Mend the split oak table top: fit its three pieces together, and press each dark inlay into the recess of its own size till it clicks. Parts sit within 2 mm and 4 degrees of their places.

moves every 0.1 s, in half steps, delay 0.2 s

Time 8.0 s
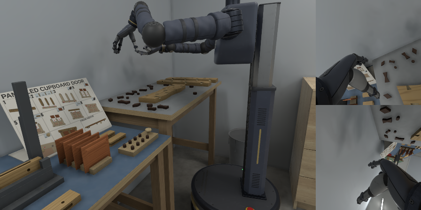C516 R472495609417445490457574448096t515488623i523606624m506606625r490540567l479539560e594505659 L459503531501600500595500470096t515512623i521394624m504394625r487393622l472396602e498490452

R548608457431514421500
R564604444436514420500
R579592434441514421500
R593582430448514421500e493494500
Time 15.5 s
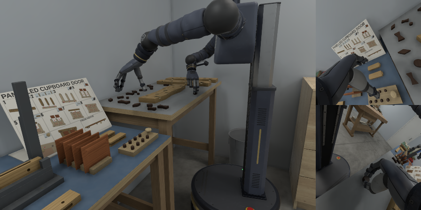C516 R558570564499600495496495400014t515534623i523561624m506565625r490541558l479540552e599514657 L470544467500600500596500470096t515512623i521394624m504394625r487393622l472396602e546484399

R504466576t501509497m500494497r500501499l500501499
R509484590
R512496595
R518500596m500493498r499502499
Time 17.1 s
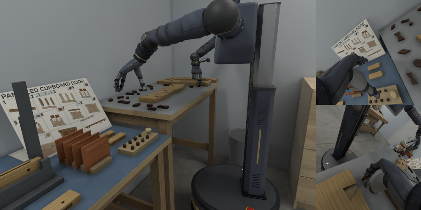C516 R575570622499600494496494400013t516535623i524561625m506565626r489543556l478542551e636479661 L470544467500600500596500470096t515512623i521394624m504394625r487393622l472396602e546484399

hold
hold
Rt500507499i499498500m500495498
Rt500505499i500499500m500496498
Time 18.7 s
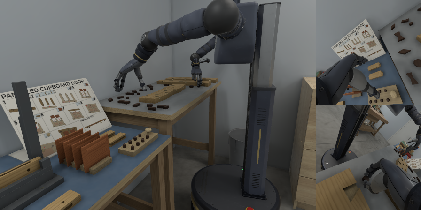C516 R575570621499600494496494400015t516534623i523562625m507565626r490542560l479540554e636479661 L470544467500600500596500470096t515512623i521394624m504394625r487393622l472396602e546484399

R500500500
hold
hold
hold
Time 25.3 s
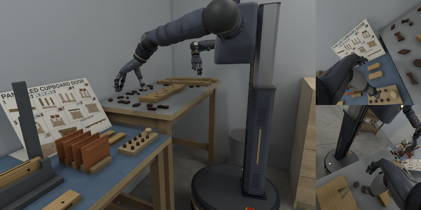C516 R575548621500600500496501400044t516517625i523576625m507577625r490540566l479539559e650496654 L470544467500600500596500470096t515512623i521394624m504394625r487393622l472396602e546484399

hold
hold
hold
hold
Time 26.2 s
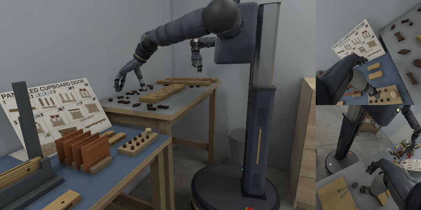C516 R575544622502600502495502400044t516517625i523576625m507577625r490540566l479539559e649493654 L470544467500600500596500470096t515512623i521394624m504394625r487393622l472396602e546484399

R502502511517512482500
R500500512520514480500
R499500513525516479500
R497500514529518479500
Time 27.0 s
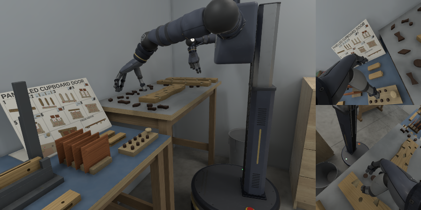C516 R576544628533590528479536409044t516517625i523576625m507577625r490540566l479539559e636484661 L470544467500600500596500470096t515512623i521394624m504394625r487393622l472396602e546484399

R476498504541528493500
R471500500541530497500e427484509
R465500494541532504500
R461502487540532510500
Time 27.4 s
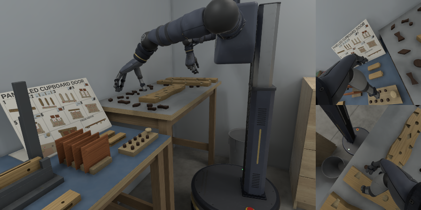C516 R573543630549575545467564430044t516517625i523576625m507577625r490540566l479539559e622478664 L470544467500600500596500470096t515512623i521394624m504394625r487393622l472396602e546484399

R456504481539532515500
R454508473535530520500e417494494
R451508465530530528500e421506489
R448510457525530534500e420508483
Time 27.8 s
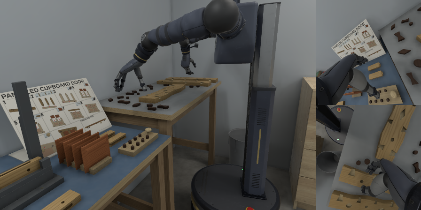C516 R564543628557563553450578462044t516517625i523576625m507577625r490540566l479539559e605474664 L470544467500600500596500470096t515512623i521394624m504394625r487393622l472396602e546484399

R447512451519528536500e420508481
R447512444514528539500e419508474
R448512436507528541500e425516473
R451512432501526542500 Le500500500
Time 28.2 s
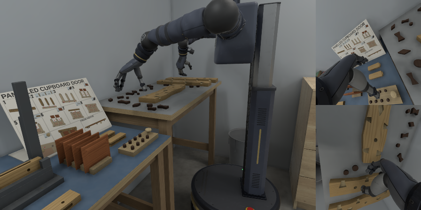C516 R553546619554566553427568490044t516517625i523576625m507577625r490540566l479539559e587476661 L470543467500600500596500470096t515512623i521394624m504394625r487393622l472396602e546484399

R455508427496524541500
R457506423490524540500
R464508423485522539500
R468504423482520538500
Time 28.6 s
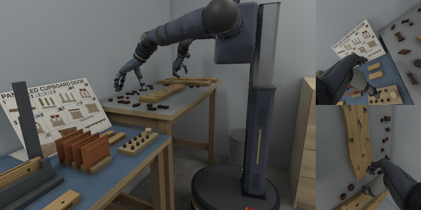C516 R541548604541579545410542508044t516517625i523576625m507577625r490540566l479539559e570478654 L470543467500600500596500470096t515512623i521394624m504394625r487393622l472396602e546483399

R471500423481520534500
R476498427479518530500
R481496431477516527500e465518468
R486494438477514523500e470514469
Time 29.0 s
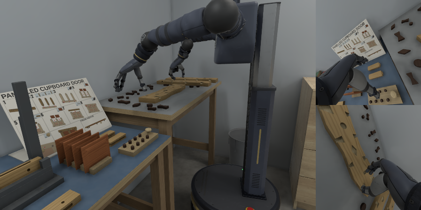C516 R533550586523593529404518520044t516517625i523576625m507577625r490540566l479539559e558485646 L470544467500600500596500470096t515512623i521394624m504394625r487393622l472396602e546483399

R488492446479512519500e476516475
R493494452481512515500e479518475
R495496460484510513500e481514479
R496494469488506510500e486508483
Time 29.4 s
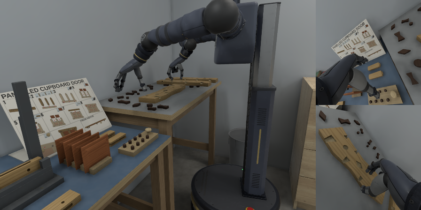C516 R529549571508599511404504528044t516517625i523576625m507577625r490540566l479539559e551489639 L470544467500600500596500470096t515512623i521394624m504394625r487393622l472396602e546484399

R498496479490504507500
R498498489
hold
hold
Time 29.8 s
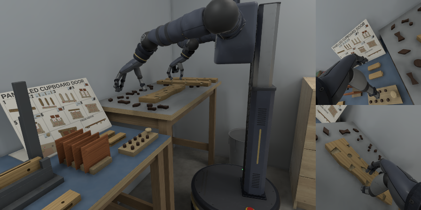C516 R527548563500600501406500534044t516517625i523576625m507577625r490540566l479539559e548491635 L470544467500600500596500470096t515512623i521394624m504394625r487393622l472396602e546483399

hold
Rt501496500i499499500m499502500r500500501l500500499
Ri500498500
Rt501495500m499502500
Rt501496500i500498499m499502500r500500501l500500499
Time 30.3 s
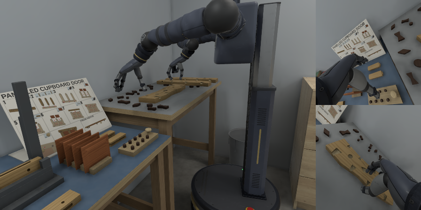C516 R527548563500600500406500534045t516517625i523576625m507577625r490540566l479539559e548491635 L470544467500600500596500470096t515512623i521394624m504394625r487393622l472396602e546483399

Ri500498499m499502500
Rt500498500i500498499m499502500r500500501
R502500499498500501500t500498500i500498499m499502500r500500501
Ri500498499m500502500l500500499
Ri500498499m500502500r500500501
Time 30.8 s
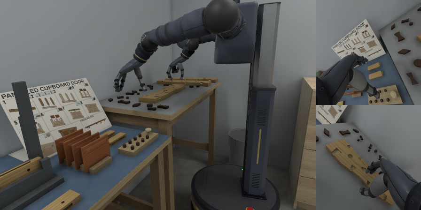C516 R527548563500600500406500534050t517511625i523572624m505580625r490540568l478539558e548491635 L470544467500600500596500470096t515512623i521394624m504394625r487393622l472396602e546483399

Ri500498499m500502500
Rt500499500i500498499m500502500r500500501
Ri500498499m500502500
R500500500502500499500i500498499m500502500r500500501
R498498501508500490500i500498499m500502500
R497502499512502482500i500498499m500502500r500500501e477472472
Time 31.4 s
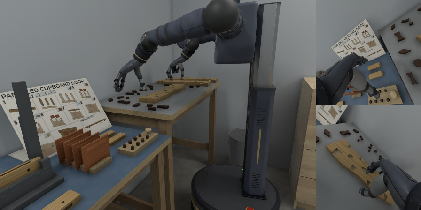C516 R527548563500600500406500534052t517509625i523569622m505584625r490539569l478539557e548492635 L470544467500600500596500470096t515512623i521394624m504394625r487393622l472396602e546483399

R498532497515502478500i500498499m500502500e471474466
R498560497515502478500i500498499m500502500r500500501e476504468
R497558499510502486500i500498499m500502500
R500542500i500498499m500502500r500500501
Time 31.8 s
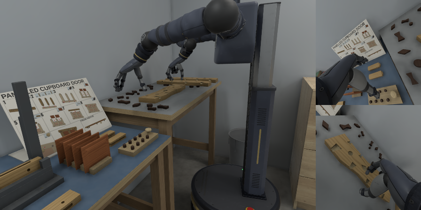C516 R527551563511599508407508535052t517509625i523566621m504586625r490539570l478539557e544488630 L470544467500600500596500470096t515512623i521394624m504394625r487393622l472396602e546484399

R503522501i500498499m500502500r500500501
Ri500498499m500502500
R500500500i500498499m500502500r500500501
Ri500498499m500502500
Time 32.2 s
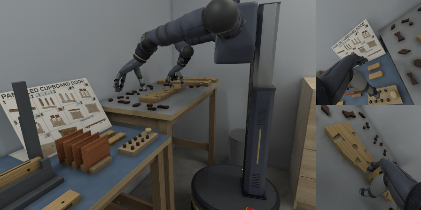C516 R527560563517598512408512536052t517509625i523564620m504589625r490539571l478539557e542492627 L470544467500600500596500470096t515512623i521394624m504394625r487393622l472396602e546483399

R494502502i500498499m500502500r500500501
R469516511i500498499m500502500r500500501
R447528518500498500500i500498499m500502500
R460530512i500498499m500502500r500500501
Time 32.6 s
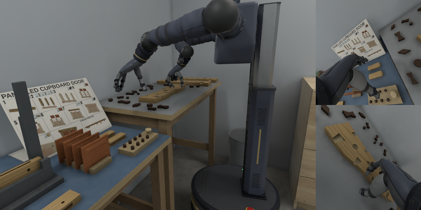C516 R527560563517598512408512536052t517509625i523561618m504591625r490539572l478539557e543492627 L470544467500600500596500470096t515512623i521394624m504394625r487393622l472396602e546483399

R488526503m500502500r500500501
R507516496i499498499m500502500e498506497
R516506492m500502500r500500501e495500492
R521502489i500498499m500502500
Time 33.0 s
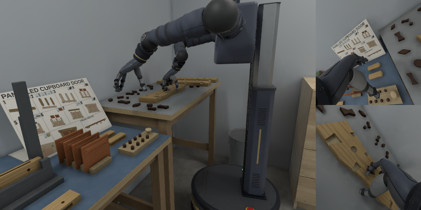C516 R519566565517598512407512535052t517509625i523559617m504594625r490539573l478539557e544495628 L470544467500600500596500470096t515512623i521394624m504394625r487393622l472396602e546483399

R523500487i500498499m500502500r500500501
R523500487i500498499m500502500r500500501
R522500486m501502500
R518500488i500498499m501502500r500500501
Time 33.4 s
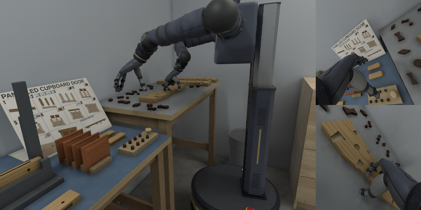C516 R523567563517598512407511536054t517509625i523557616m504601625r490539574l478539557e543495626 L470544467500600500596500470096t515512623i521394624m504394625r487393622l472396602e546483399

Rm501502499r500500501
R500500500i500498499m501502499r500500501
R493494504t500499500m501502499r500500501
R492476505i499498499m501502499r500500501
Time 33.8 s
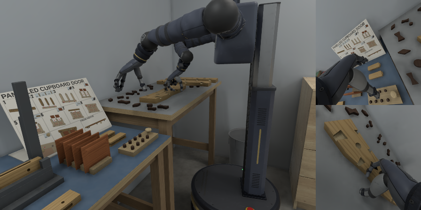C516 R526567562517598512407511536058t517509625i522554615m503609623r490539576l478539557e542497625 L470544467500600500596500470096t515512623i521394624m504394625r487393622l472396602e546483399

R495462503m500502499r500500501
R498472501i500498499m500501500r500500501
R500490500i500498499r500500501
Rr500500501
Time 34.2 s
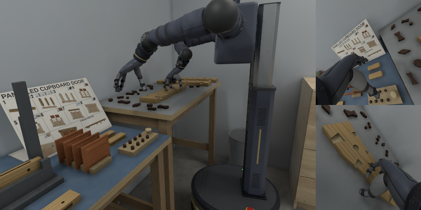C516 R525563562517598512407512535059t517508625i522552614m504612622r490539577l478539557e542494626 L470544467500600500596500470096t515512623i521394624m504394625r487393622l472396602e546483399

Ri500498499m500501500r500500501
R502500499t498485500i498484487m500507500r498507513l501499498
R509504496m500507500
R514508496i498486486m500507500r500509513
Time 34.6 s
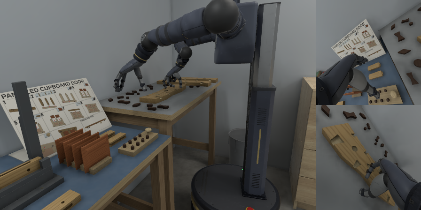C516 R525561562517598512407512536058t517507625i522549612m504613622r490539579l478539557e542493627 L470544467500600500596500470096t515512623i521394624m504394625r487393622l472396602e546483399

R506514501i499492487m500505499r501512512
R496516505i499495490r500513511e501502502
R493512504i500498492m500502500r499514510e500498500
Ri500500493r499516509
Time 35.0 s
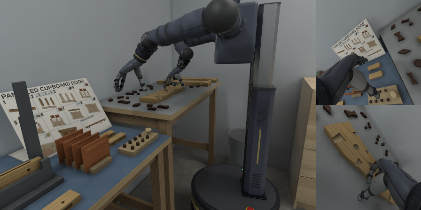C516 R526564562517598512407512536068t515493625i519531593m504622622r489552598l479538555e542495626 L470544467500600500596500470096t515512623i521394624m504394625r487393622l472396602e546483399

Ri500500493r499517507
Ri500501493r499518506
R503500501i500501494r499518504
R511508498i500502494r500514503
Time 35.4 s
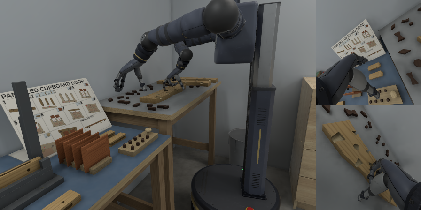C516 R526565562517598512407512536068t515493625i519530583m504624622r488573609l479538555e542495626 L470544467500600500596500470096t515512623i521394624m504394625r487393622l472396602e546483399

R520516494i500502495r500511503
R521516491i500503495r500508503
R519512492i501503495m500492503r500507502
R521508491i501503495m501488505r500507502
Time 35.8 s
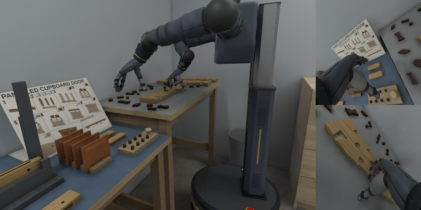C516 R528566562516598512407510536073t515493625i519533575m503630619r487591614l479538555e542496625 L470544467500600500596500470096t515512623i521394624m504394625r487393622l472396602e546483399

R521502489i501503495m500497501r500507502
R523500487i500504495r500507501
R523500487499500498500i500504496m501493504r499507501
R518500491i500504496m502487506r499507501
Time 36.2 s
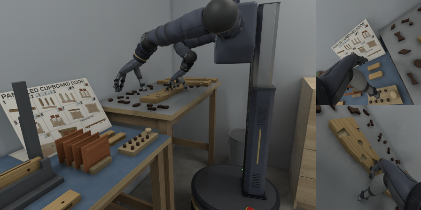C516 R532568560516598512407511536074t515493625i520537569m503628620r487601617l479538555e542499623 L470544467500600500595500470096t515512623i521394624m504394625r487393622l472396602e546483399

R512500492m502480507r499507501
Rm503477509r500507500
Rm503476508r500508499
Rm502477506r501509498
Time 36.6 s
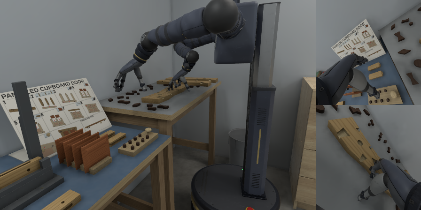C516 R534567558516598512407511536075t515493625i520542564m504626621r486610618l479538555e541500622 L470544467500600500595500470096t515512623i521394624m504394625r487393622l472396602e546483399

R508502497m501482504r500508498
Rm500489502r500507498
Rm499497501r499503499
Rm498504499
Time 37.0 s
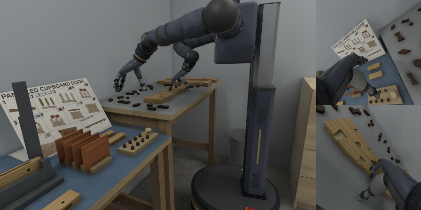C516 R534567558516598512407511536070t515493625i520542564m505616624r486621616l479538555e541500622 L470544467500600500596500470096t515512623i521394624m504394625r487393622l472396602e546483399

Rm497511496
Rm497516493
R495500503m499513494
R488494508m501500500
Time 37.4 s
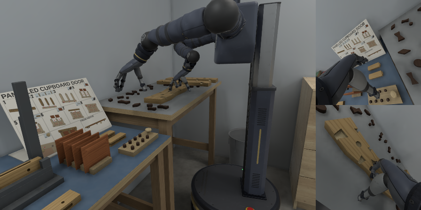C516 R535568558517598512407512536074t515493625i520542564m503623622r486622615l479538555e541500622 L470544467500600500596500470096t515512623i521394624m504394625r487393622l472396602e546483399

R488474515500504500500m502492504e500472514
R490448525498508501500m503489504e499438520
R495446551499520503500m501491503e511434536
R497466583499536506500m500499500e538458566
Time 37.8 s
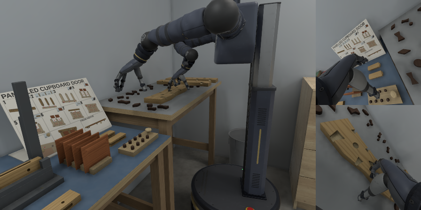C516 R533564560517598511408512537074t515493625i520542564m504624622r486622615l479538555e541498623 L470544467500600500596500470096t515512623i521394624m504394625r487393622l472396602e546484399

R501484604497544507500m499505499
R501494612500546507500m499506498
R503500610500546507500
R505502607500546507500e578490568
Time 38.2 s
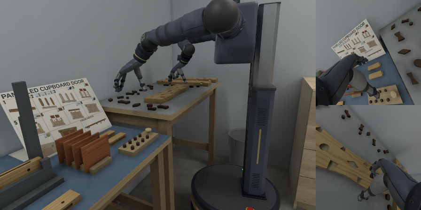C516 R532557579515599505421509561073t515493625i520542564m505622623r486622615l479538555e549488637 L470544467500600500596500470096t515512623i521394624m504394625r487393622l472396602e546483399

R508500607502546506500e579488558
R511498608504548507500e578494549
R512500607504548507500e580496546
R514502608503548508500e579492537
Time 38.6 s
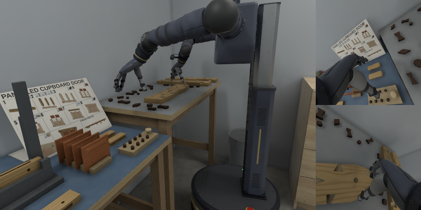C516 R533557603511599501447505585074t515493625i520542564m504623622r486622615l479538555e567486652 L470544467500600500596500470096t515512623i521394624m504394625r487393622l472396602e546484399

R517502606504548507500
R520500604506548506500
R523498604506548506500
R526500605506550506500
